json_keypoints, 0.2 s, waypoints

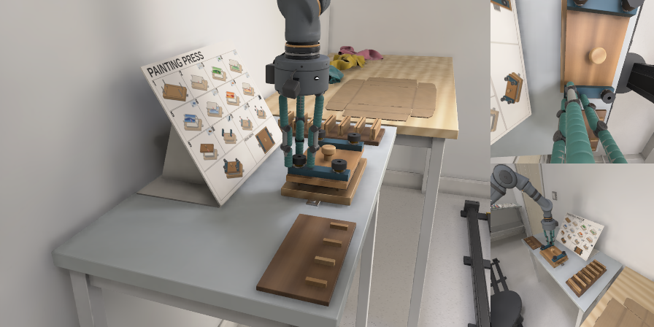R 603 -119 78, 0 0 -100, -70 -72 0, 34. Base. Camera 386 721 416, 34 -86 -37, -93 -36 -2
{"arm": {"points": [602.5, -118.5, 198.3, 621.8, -99.6, 78.3, 584.1, -138.3, 78.3]}, "base": [0.0, 0.0, 0.000]}

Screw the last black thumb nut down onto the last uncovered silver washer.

{"arm": {"points": [602.3, -118.9, 198.2, 610.0, -92.9, 78.2, 595.7, -145.1, 78.2]}, "base": [0.0, -0.2, 0.000]}
